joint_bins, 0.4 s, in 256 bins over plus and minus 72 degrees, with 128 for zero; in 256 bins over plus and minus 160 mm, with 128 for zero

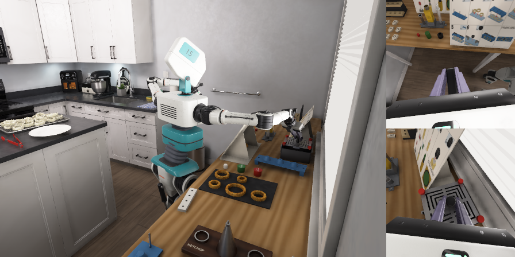R joints 95 71 -100 81 -103 46 23, 636 -517 1000, 66 -8 -75, -11 -99 0, 28. L joints 141 65 -128 121 116 -54 172, 448 183 1099, 33 -47 -82, -82 -58 0, 25. Torso joints 385. Base. Camera -883 -1161 1566, 63 71 -32, 75 -66 0

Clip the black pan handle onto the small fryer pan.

129 127 121 127 128 122 130 0 128 128 128 128 128 128 128 1 128 128 128 128
